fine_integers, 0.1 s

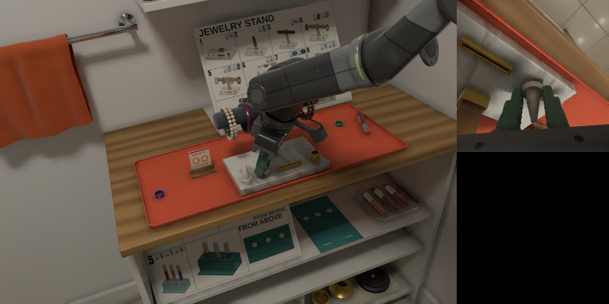R 373 402 51, 9 30 -95, -95 30 0, 24. Base. Camera -316 320 569, 81 18 -56, 15 -98 -11
37346,40188,5115,-16940,23165,2823,2395,0,0,0

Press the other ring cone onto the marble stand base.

37333,40148,4659,-16947,23161,2827,1536,-12,7,1
